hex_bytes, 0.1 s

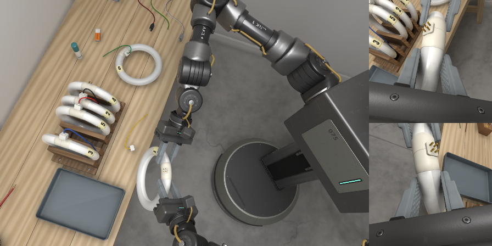R 16 873 167, -30 57 -76, -87 -49 -2, 30. L 21 867 92, -31 52 80, 87 49 2, 30. Camera 1141, 9 95 31, 100 -9 0

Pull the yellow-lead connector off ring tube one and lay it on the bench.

7F97F87FF800800800FFF800800800800800800A39
